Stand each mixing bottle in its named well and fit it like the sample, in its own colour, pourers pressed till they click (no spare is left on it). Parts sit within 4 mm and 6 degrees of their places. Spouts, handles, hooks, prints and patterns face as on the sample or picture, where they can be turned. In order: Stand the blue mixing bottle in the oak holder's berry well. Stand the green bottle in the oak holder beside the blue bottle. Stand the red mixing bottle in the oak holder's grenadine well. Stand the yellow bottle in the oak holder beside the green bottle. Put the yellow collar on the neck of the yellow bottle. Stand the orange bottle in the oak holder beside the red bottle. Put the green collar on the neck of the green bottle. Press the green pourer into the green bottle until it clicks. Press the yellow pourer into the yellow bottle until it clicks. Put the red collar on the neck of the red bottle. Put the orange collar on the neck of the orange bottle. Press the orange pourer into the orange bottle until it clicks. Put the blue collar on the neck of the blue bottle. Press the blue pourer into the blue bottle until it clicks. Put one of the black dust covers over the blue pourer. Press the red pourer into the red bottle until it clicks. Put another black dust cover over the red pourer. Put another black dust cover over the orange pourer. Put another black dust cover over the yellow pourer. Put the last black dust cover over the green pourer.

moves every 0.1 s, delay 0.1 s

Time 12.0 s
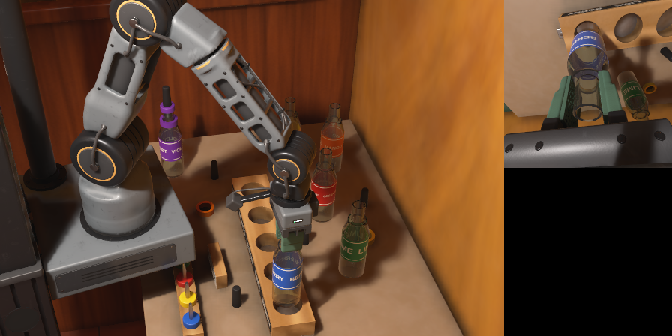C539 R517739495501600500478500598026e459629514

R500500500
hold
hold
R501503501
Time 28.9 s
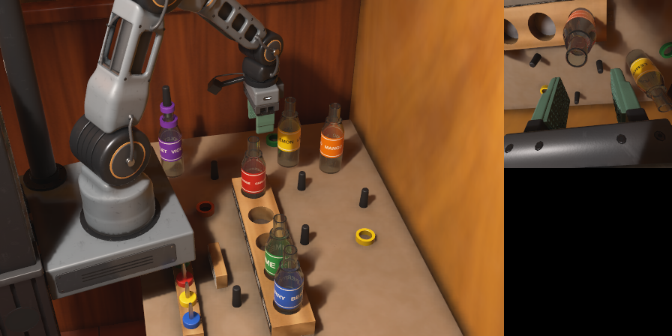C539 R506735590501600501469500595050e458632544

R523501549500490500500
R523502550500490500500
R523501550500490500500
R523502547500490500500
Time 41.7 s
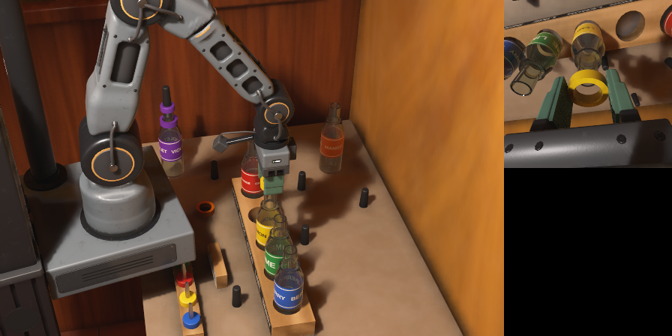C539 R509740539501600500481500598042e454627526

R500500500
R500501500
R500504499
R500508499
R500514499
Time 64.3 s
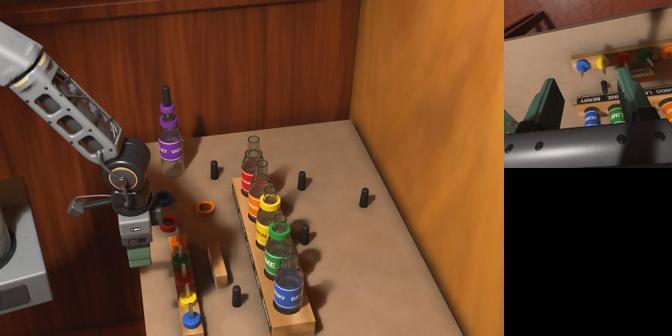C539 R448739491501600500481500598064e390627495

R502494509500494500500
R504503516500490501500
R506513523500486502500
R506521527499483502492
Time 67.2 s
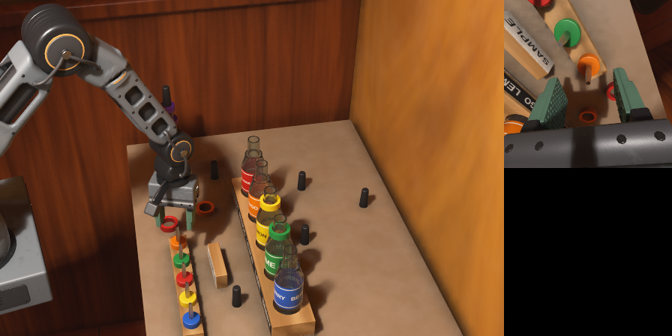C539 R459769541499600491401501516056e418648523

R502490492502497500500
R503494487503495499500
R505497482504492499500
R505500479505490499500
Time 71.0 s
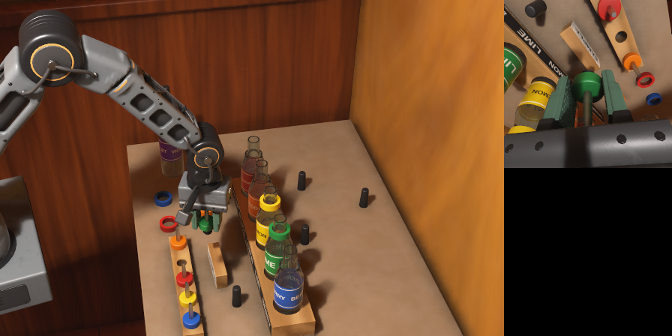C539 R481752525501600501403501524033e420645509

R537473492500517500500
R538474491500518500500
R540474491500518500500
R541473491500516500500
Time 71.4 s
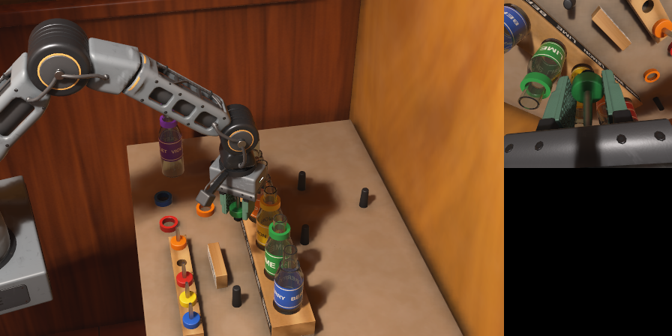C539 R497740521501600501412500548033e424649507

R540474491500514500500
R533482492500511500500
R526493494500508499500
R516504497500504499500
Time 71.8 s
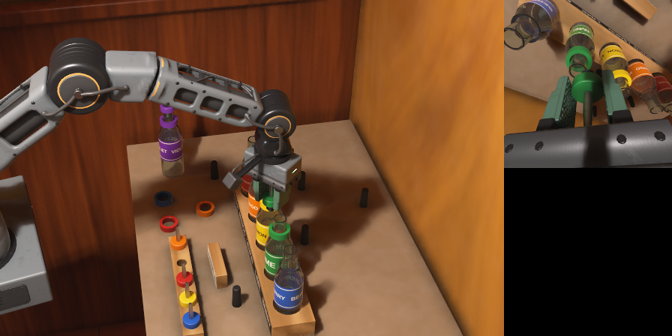C539 R510732518500600501421500561033e430655505

R507510499
R502508500
R500503500
hold
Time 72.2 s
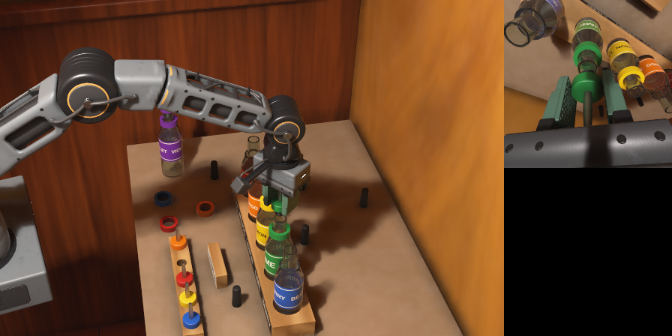C539 R513735518501600501422500563033e433659505

hold
R500504500
R500509500
R500512500
R500511500
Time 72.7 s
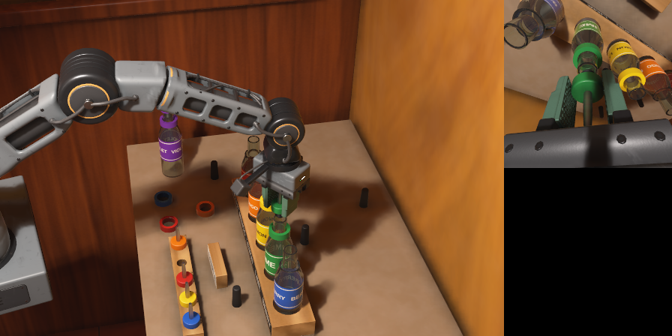C539 R513738518501600501422500563033e434660505

R500511500
R500512500
R500514500
R500515499
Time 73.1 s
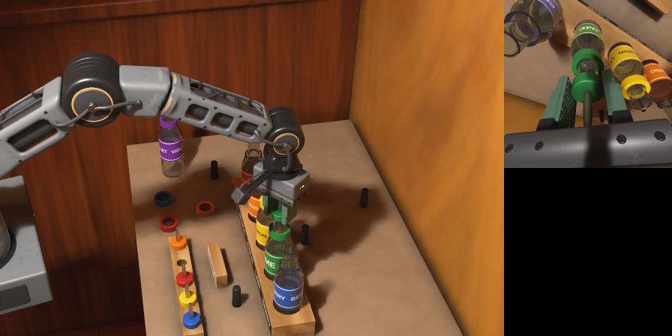C539 R513742518501600501422500563033e435662506

R500517500
R500520500
R500521500499501501500
hold
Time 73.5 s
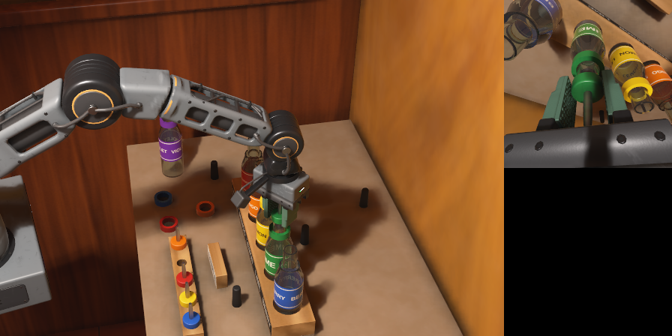C539 R513743518502600501422501563033e435663506

hold
R499514499
R499507499
R499501499
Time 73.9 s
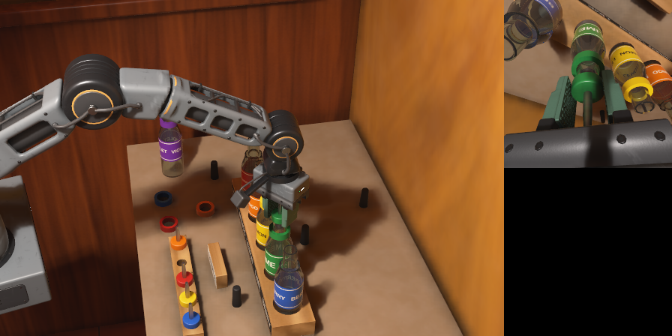C539 R513743518502600501422501563033e435662506

R499497500
R499496500500500500500
hold
hold
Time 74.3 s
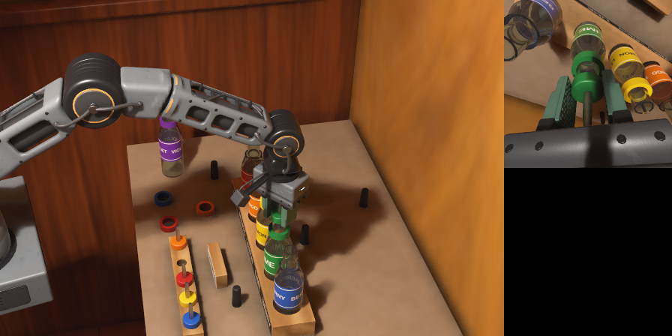C539 R513743518501600500422501563033e434662506

hold
R501501500
R500502500500500500523
hold
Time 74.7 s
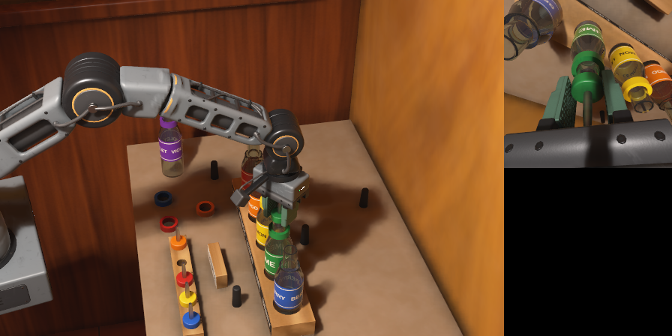C539 R513743518501600501422501563033e435662506

hold
R500500500
hold
hold
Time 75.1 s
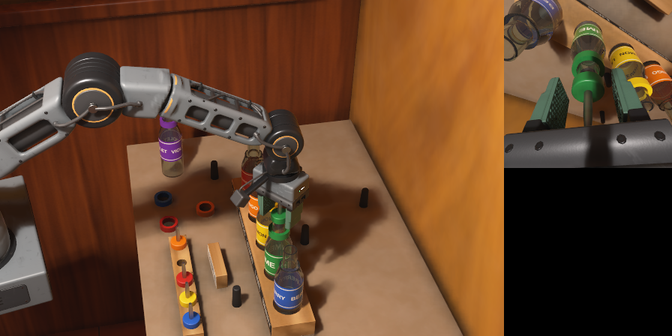C539 R513743518502600501422501563056e435662506

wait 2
R500494500
R499487499
R497482496500499500500
R492483490500498500500
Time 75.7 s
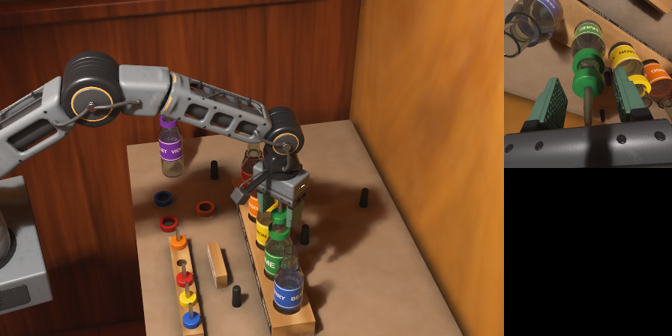C539 R513739518502600501422501563056e433660505

R484490481500496500500
R475501472500494500500
R469511468500492501500
R467518469500490501500
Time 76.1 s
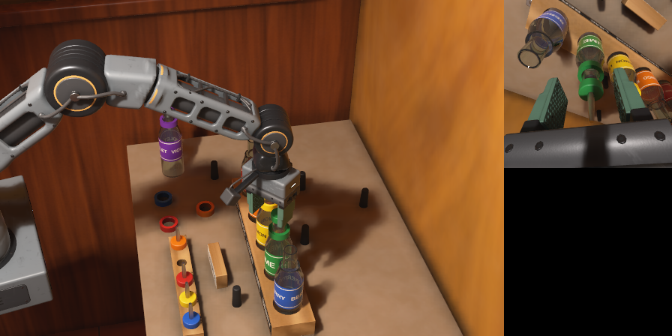C539 R505737508502600501418501557056e427651500

R469522478500488500500
R472524488499486500500
R475524498499484500500
R476523504500483500500
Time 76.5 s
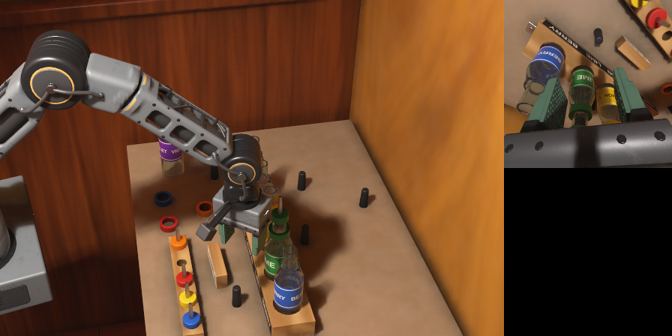C539 R494745500502600500410501544056e424647498

R473522505500483500500
R469522503500483501500
R465521501500483501500
R462521500500483500500
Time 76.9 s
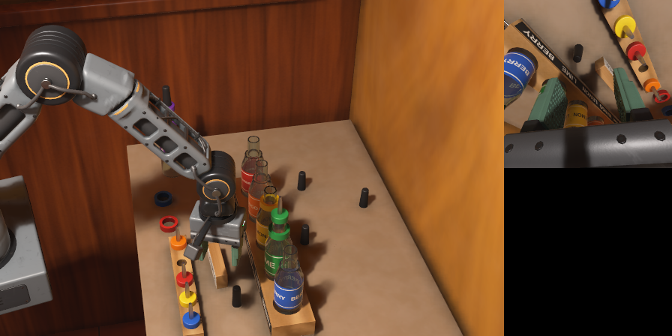C539 R481756502501600500401501517056e421645498

R466522500500486500500
R474524501500491500500
R485522501500495500500
R493517500
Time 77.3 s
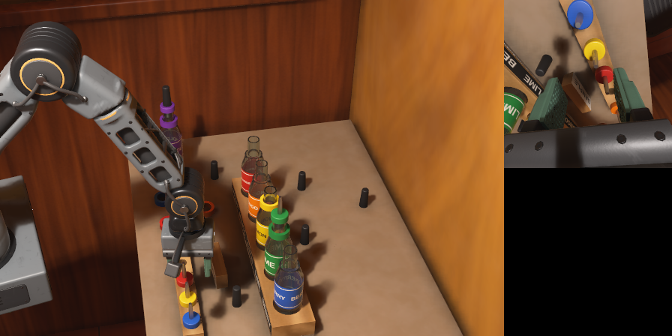C539 R469765502501600500400501500056e421645499

R499509500
hold
hold
hold
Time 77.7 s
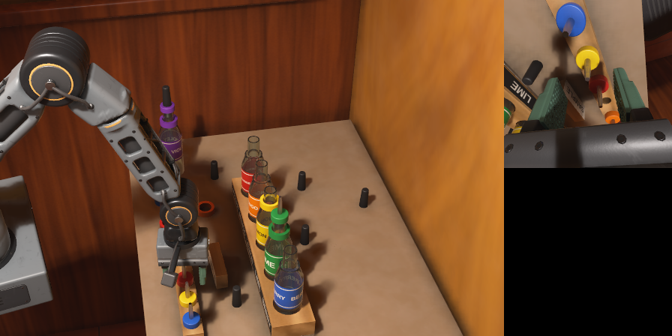C539 R467769502501600500400501498056e423647499

R500513499
R500526499
R500533500
R500532500500500500486
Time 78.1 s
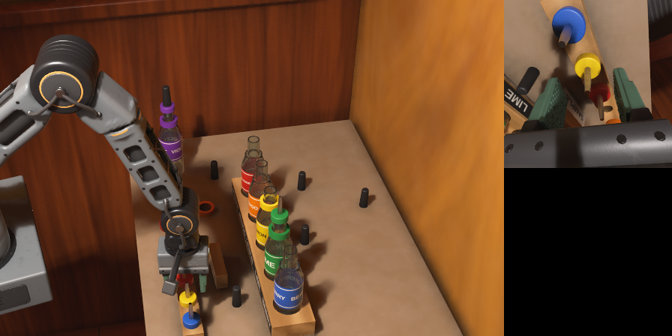C539 R467776501501600500400501498056e426650499

R500524500
R500515500
R500507500
hold
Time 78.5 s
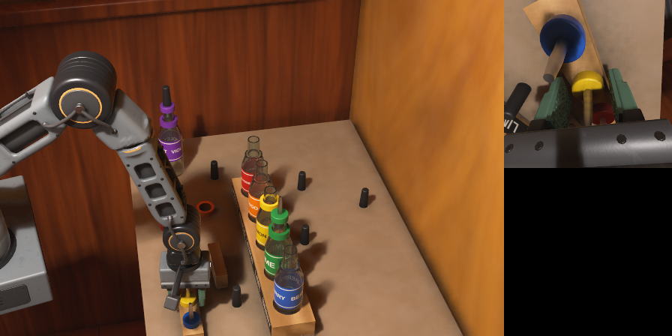C539 R467785502501600500400501498042e432658499

hold
R500499500500500500460
R500499500500500500460
R500500500500500500466
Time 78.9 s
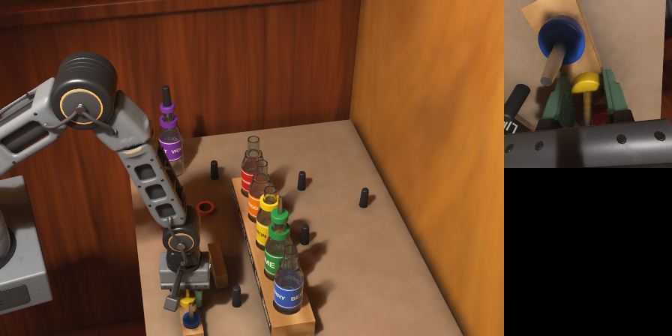C539 R467786502501600500400501498033e433658499

hold
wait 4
R500493500
R500485500
R501477500
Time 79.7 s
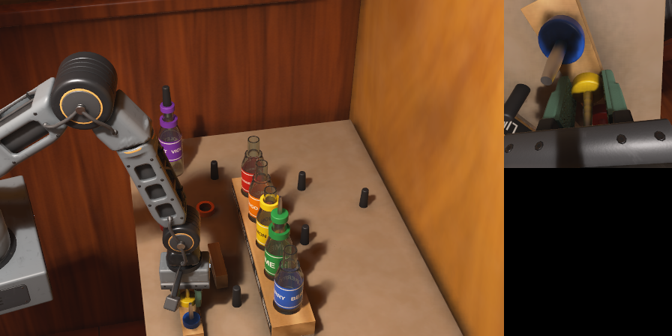C539 R467784502501600500400501498033e431656499

R502471501
R508462506500503501500
R515456511500507500500
R523455517500510500500
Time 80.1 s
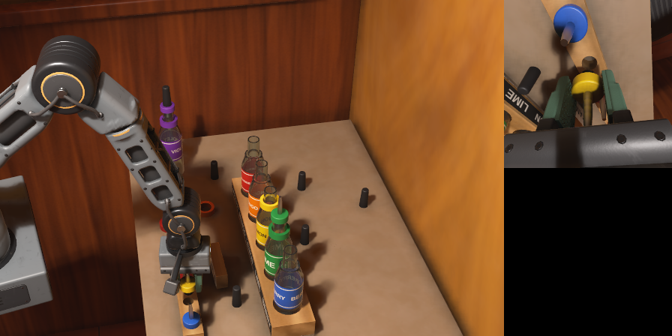C539 R468773502501600500400501500033e426649499

R527459521500512500500
R530463526500514500500
R531467529500516500500
R532471530500517500500
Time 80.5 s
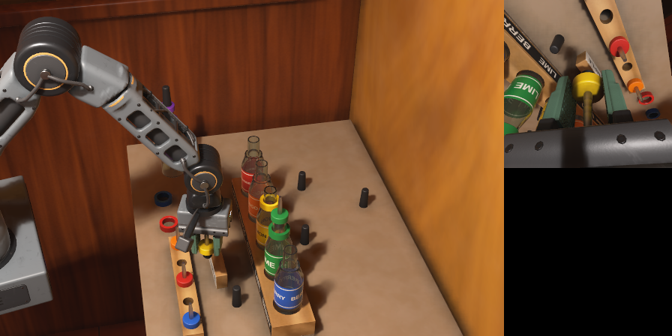C539 R479754511501600500401501517033e420644503

R532474530501518500500
R532475529501518500500
R533474529500518500500
R534473530500516500500
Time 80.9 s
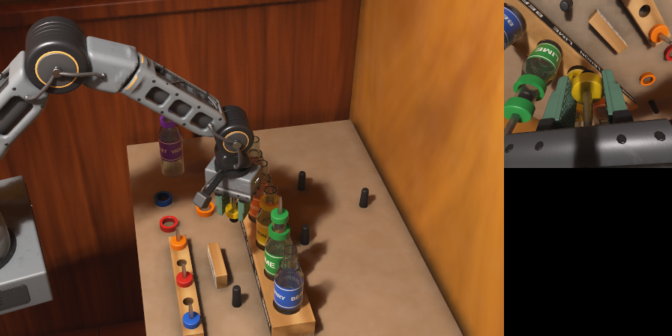C539 R494741526501600501411501545033e424649509

R532475529500514500500
R527483524500511500500
R521493518500508499500
R513504511501504499500
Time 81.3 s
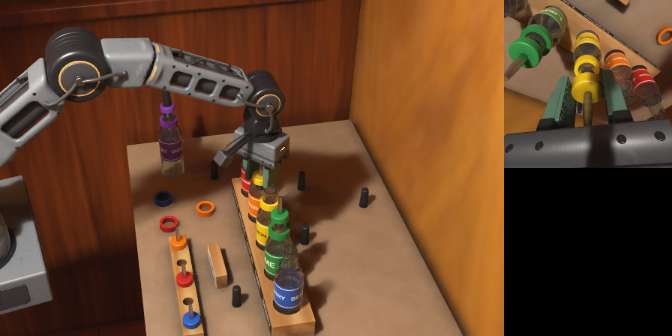C539 R505733536500600500420500560033e428655513

R506510505
R502509501
R501503500500500500500
R500500500
